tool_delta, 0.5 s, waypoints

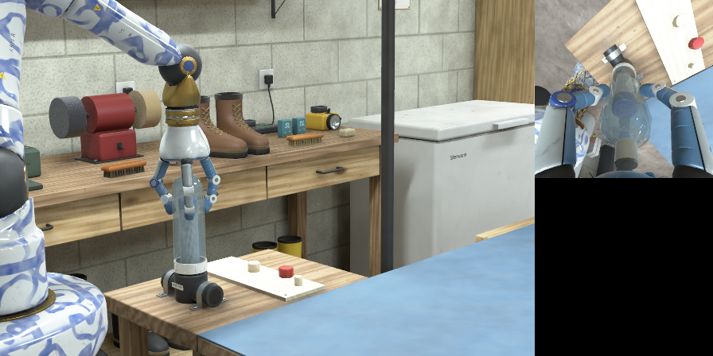R -148 347 1492, 1 100 0, 93 -1 -37, 49, tips 0 -32 145, 29 18 146, -27 17 146. Base. Camera 515, 0 19 98, 100 2 0

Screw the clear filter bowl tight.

R501499502501500633485t500529487i464476478m535479479 B500500500
